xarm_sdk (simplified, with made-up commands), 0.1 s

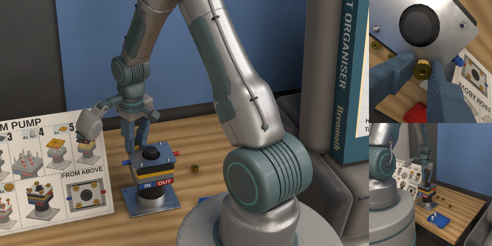R 491 173 182, 0 1 -100, -49 87 1, 22. Base. Camera -619 366 1086, 77 -24 -59, -26 -96 5
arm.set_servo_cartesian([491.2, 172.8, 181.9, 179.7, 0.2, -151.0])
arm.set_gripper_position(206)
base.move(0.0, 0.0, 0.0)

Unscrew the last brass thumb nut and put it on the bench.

arm.set_servo_cartesian([487.3, 170.6, 182.6, 180.2, 0.2, -131.9])
arm.set_gripper_position(111)
base.move(-0.2, 0.1, 0.0)
